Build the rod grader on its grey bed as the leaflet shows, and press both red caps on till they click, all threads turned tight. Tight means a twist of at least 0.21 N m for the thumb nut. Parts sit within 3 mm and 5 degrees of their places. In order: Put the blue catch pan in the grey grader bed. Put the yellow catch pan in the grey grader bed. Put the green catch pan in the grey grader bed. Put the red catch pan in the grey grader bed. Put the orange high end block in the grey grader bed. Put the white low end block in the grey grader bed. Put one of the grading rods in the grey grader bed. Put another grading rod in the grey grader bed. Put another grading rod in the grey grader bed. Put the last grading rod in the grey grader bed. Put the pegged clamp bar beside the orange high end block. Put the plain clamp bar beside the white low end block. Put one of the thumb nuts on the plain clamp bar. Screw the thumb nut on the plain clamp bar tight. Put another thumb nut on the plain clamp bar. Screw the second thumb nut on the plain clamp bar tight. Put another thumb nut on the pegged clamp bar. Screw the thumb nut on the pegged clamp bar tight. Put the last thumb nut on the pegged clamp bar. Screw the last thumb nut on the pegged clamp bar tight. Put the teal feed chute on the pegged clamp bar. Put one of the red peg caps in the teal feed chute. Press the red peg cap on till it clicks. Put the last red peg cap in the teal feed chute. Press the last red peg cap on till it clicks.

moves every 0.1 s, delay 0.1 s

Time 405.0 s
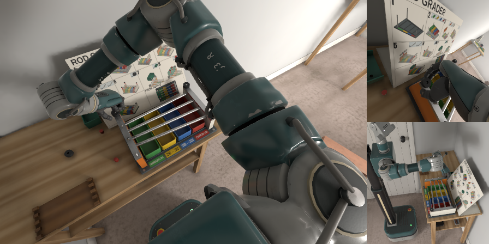C559 R435626340499600500533500594033t516523624i524571625m506571625r490542560l478540555e498541336 E468559

R501499499500445500500r500500502l501499503
R500499499500446500500
R500499500500446501500r499500502
R501500500500445501500t499501500i500501501m500499500r500499503l500500501e539491504
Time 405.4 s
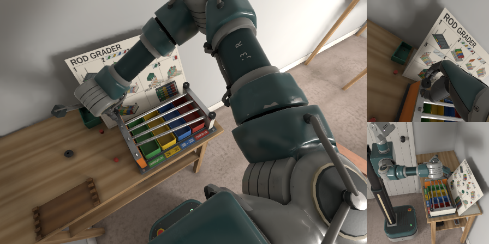C559 R435626340500600500453500588034t516522624i524571625m506571625r490542563l479539559e515537341 E468559

R501499500500453501500t499506500i500495501m500494500e528492501
R499499500500467501500t500511500i500489500m500490500r500499502e519501502
R499499501499481500500t500503499i500499499m500498499e511505502
R500500500t501506498i499500499m500498498r500500498l500501498
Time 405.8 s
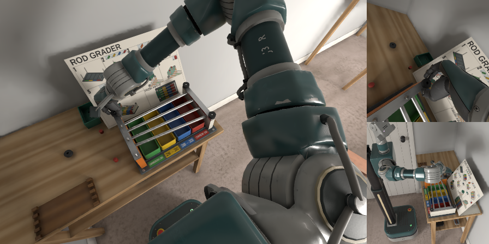C559 R435626340500600501408499538025t515527625i524567626m506568626r490541566l479539560e527534342 E468559

R500500499500499500500t500511496i499499498m500496497r500500497l501500497
Rl501501497
R499499499t500511497i500495499m500493498r500500497l501501497
R499499499500512500500r500500497
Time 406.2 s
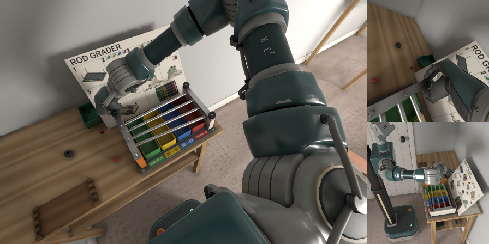C559 R435626340500600501405500532023t516529623i523566624m506567625r490540563l479539557e529535343 E468559

R499499499500532500500l500500498
R499499499501546500500t500512497r500500497l500500498
R498499498501551500500l500500498e469511499
R498499498501553500500t500514496i499495499m499492497r500501497l500501498
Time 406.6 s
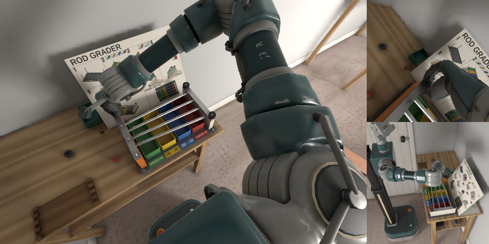C559 R435626340500600500426500567022t515529624i524566625m506567625r490540560l479540554e525540344 E468559

R499499499501554500500t501516496m499491497l500501498
R499499499501554500500t502517495i499494499m500490497r500501498
R499499498500554500500t502518494i499493498m500489496
R499499498500554499500r499501499l500501499
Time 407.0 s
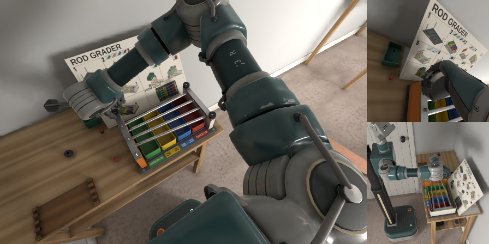C559 R435626340499600501496499600022t514530624i524565625m506567625r490541557l478541552e508545341 E468559

R499500498500553499500
R499500498500553499500e469515488
R500499498499553500500
R500500499499554500500
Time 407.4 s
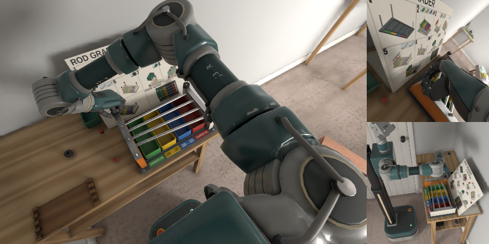C559 R435626340499600501569500573021t515530623i524565625m506567625r490542556l478542551e494552336 E468559

R500500499500554500500t501517495i498491498m500488496r500501499
R500499498500553500500e482497490
R500499498500552500500
R500499498501553501500
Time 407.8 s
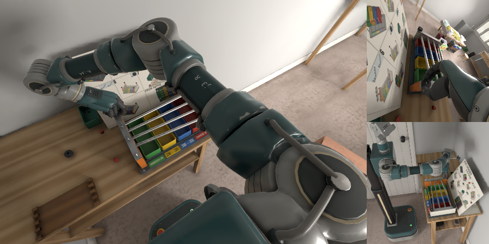C559 R435626340500600501600500491021t516530624i523565625m507567625r490543556l478542551e486556331 E468559

R501499499500553501500
R501500499500553501500
R501500498500553501500t500513496i499495498m499492497
R501499498500541500500t500507498i500497499m499496499
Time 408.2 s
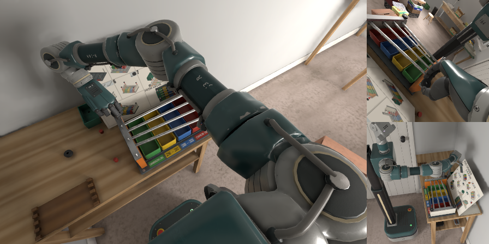C559 R436626340500600501563501422021t516529624i523565625m507566625r490543556l478542551e494561335 E468559

R500499498500516500500t500501500i500499500m500499500
R499499498500488500500t501500500i500501500m501501500
R499500498500463500500t500499500i500502500m501502500
R498500498500449500500t499499500i500503500m500503500
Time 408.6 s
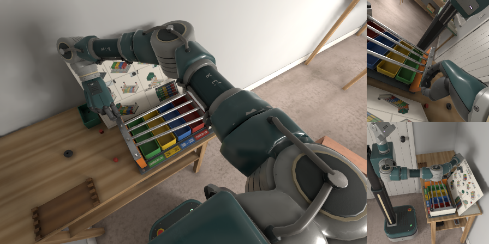C559 R435626340500600500549500413024t516527624i524565625m507567626r490543556l478542551e494561335 E468559

R498499498500444500500t499498500i500503500m500503500
R499499499501444500500t499497500i500504500m500503500
R500499499501444499500
R500500499501444499500e501481500
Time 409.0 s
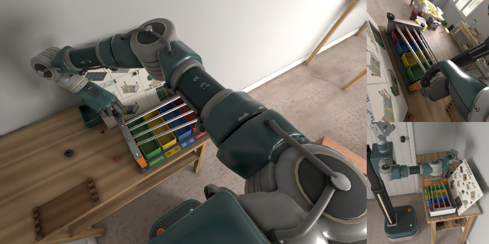C559 R435626340499600500596501473030t516526624i524571625m507570626r490543556l478542551e487557332 E468559

R500500498501444499500r500499502l500500502
R500499498500445499500t500499500r500498506l501498505
R500499498500445500500m499500500l500498503
R501499498500445500500r500499503l501498505
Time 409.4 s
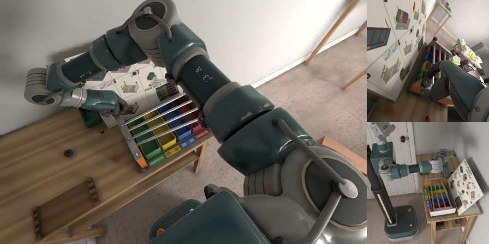C559 R435626340499600500578500562033t516523624i524571625m507571626r490541560l478541554e492546334 E468559

R501499498500445500500r500500502l500499504
R501499498500446500500r500500502l501499504e536490515
R501499498500446500500
R500500499500445500500t499499500r500500502
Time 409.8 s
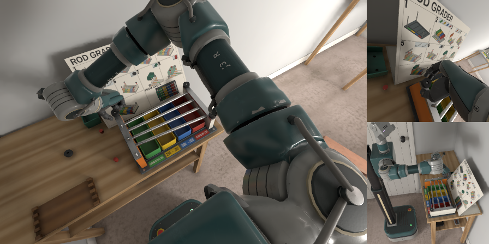C559 R435626340499600500517500599033t516523624i524571625m506571626r490541563l478539558e502542338 E468559

R500500499500445500500r500500502
R500499499500445500500r500500502l500500501
R501500500500445500500
R501499501500451501500t500505500i500496500m500494499
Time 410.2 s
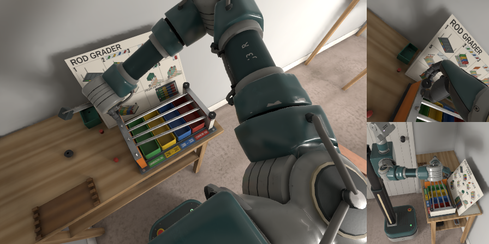C559 R435626339500600501439500579034t515522624i524571625m506571626r490541565l479539559e520538343 E468559

R500499501499464501500t500511500i500490500m500489499e523501502
R499499501499478501500t500503499i500499500m500498499
Rt501506498i500500499m500498498r500500499l501500498e506505501
Rt501512495i499498498m500496497r500500497l501500497
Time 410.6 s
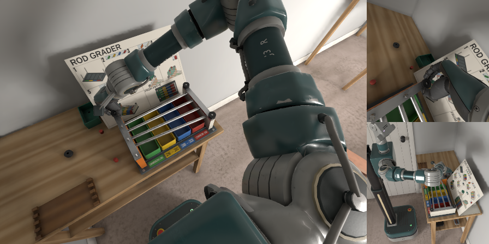C559 R435626340500600501406500534024t515528625i524566625m506567626r490541565l478539560e529537343 E468559

R499500499500500500500t501517495i499494498m500493497
R499499499m500493498r500500497l501500497
Rt501516496i499494499m500491498r500500497
R499499499500510500500l501500498e502512502
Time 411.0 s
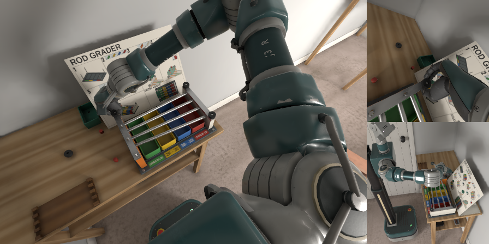C559 R435626340500600501405500532022t516530623i523566624m506567624r490541562l479539556e530538343 E468559

R499499499500529500500r500500497l500500498e499525504
R499499499500544500500l500500498
R498499499501551500500t500516495r500501497l500500498
R498499498501553500500
